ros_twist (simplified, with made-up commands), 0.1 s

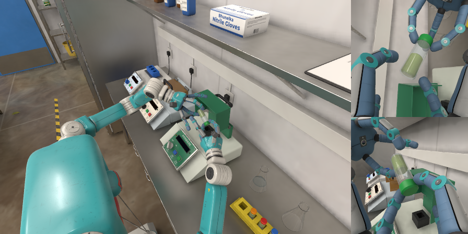R 561 -26 387, 39 90 19, 71 -16 -69, 126, tips 0 -95 109, 17 0 124, 0 62 123, -16 0 124. L 558 31 420, 64 -66 -39, -77 -56 -31, 126, tips 0 95 110, 29 0 124, 0 -78 120, -29 0 123. Camera 203 -507 940, 31 69 -65, 89 -46 -6

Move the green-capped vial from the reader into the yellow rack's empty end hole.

right_twist: {linear: {x: 0.000, y: 0.000, z: 0.000}, angular: {x: 0.00, y: 0.00, z: 0.00}}
right_gripper: {position: 0.126}
right_thumb: {thumb_x: 0.000, thumb_y: 0.000, thumb_z: 0.000}
right_index: {index_x: 0.000, index_y: 0.000, index_z: 0.000}
right_middle: {middle_x: 0.000, middle_y: 0.000, middle_z: 0.000}
right_ring: {ring_x: 0.000, ring_y: 0.000, ring_z: 0.000}
left_twist: {linear: {x: 0.000, y: 0.000, z: 0.000}, angular: {x: 0.00, y: 0.00, z: 0.00}}
left_gripper: {position: 0.126}
left_thumb: {thumb_x: 0.000, thumb_y: -0.016, thumb_z: 0.006}
left_index: {index_x: 0.000, index_y: 0.000, index_z: 0.000}
left_middle: {middle_x: 0.000, middle_y: 0.000, middle_z: 0.000}
left_ring: {ring_x: 0.000, ring_y: 0.000, ring_z: 0.000}
